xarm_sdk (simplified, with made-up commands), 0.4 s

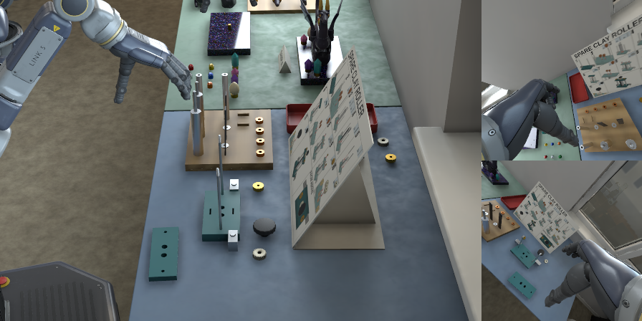R 363 -470 386, 0 0 -100, 100 0 0, 96, tips 15 -12 123, 21 106 124, 4 106 125, -13 107 122, -28 104 102. L 604 -74 363, 0 0 -100, -100 0 0, 72, tips 15 12 123, 15 -106 124, 6 -44 75, -10 -40 66, -21 -39 60. Base. Camera 226 -1749 1100, 19 80 -56, 97 -25 -3
right.set_servo_cartesian([363.0, -469.6, 386.5, -179.8, 0.0, 90.0])
right.set_gripper_position(850)
right.move_thumb(14.9, -12.0, 123.1)
right.move_index(21.1, 105.6, 124.2)
right.move_middle(3.9, 106.3, 125.3)
right.move_ring(-12.5, 106.7, 121.6)
right.move_little(-28.1, 104.3, 102.2)
left.set_servo_cartesian([603.9, -74.5, 363.1, 179.8, 0.0, -90.0])
left.set_gripper_position(636)
left.move_thumb(15.1, 12.3, 123.0)
left.move_index(15.3, -105.6, 123.8)
left.move_middle(6.0, -43.6, 74.6)
left.move_ring(-10.1, -39.9, 66.5)
left.move_little(-20.9, -38.7, 60.0)
base.move(0.0, 0.0, 0.0)

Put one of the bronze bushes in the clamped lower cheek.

right.set_servo_cartesian([361.0, -471.5, 386.5, -179.8, -0.1, 90.0])
left.set_servo_cartesian([602.0, -76.3, 364.2, 179.8, 0.1, -90.0])
left.set_gripper_position(635)
left.move_thumb(15.1, 12.0, 123.1)
left.move_index(15.6, -105.7, 124.2)
left.move_middle(6.2, -43.9, 73.8)
left.move_ring(-10.2, -40.1, 66.6)
left.move_little(-20.5, -38.6, 60.0)
base.move(84.8, -61.5, -10.2)
